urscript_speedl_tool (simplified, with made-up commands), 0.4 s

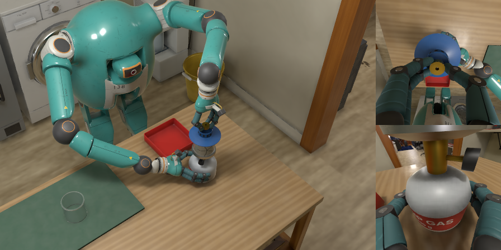R 92 1424 1177, 93 27 24, 25 -1 -97, 101, tips 0 -59 146, 12 58 147, -12 59 147. L 95 1203 1177, 1 100 0, -79 0 -61, 17, tips 0 17 145, 12 -17 146, -12 -17 146. Base. Camera 1469, 2 71 70, 100 -3 0

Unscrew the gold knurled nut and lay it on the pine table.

right: speedl(in_tool([0.000, 0.000, 0.000, 0.00, 0.00, 0.00]), a=5)
right: rq_move(82)
right: set_thumb([0.000, 0.000, 0.000])
right: set_index([0.000, 0.000, 0.000])
right: set_middle([0.000, 0.000, 0.000])
left: speedl(in_tool([0.004, -0.001, -0.002, 0.01, 0.01, -2.05]), a=5)
left: rq_move(252)
left: set_thumb([0.000, -0.008, -0.004])
left: set_index([0.000, 0.007, -0.002])
left: set_middle([0.000, 0.008, -0.002])
set_base([0.000, 0.000, 0.000])
